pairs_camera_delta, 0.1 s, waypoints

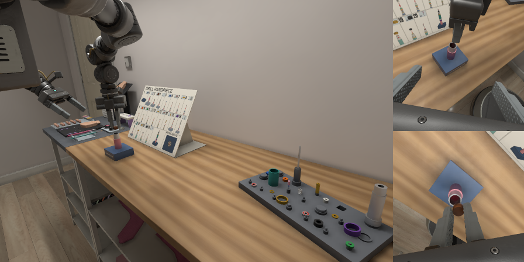R -345 -27 935, 5 95 31, 99 -8 9, 17. L -498 -79 903, 77 61 18, -2 31 -95, 110. Camera 390, -5 -95 -31

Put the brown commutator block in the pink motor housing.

R: position x=-6 y=-2 z=+4 rotation rx=+0.3 ry=+0.1 rz=+0.1 grip=-4 | L: position x=+1 y=-1 z=+0 rotation rx=+0.0 ry=-0.6 rz=+0.2
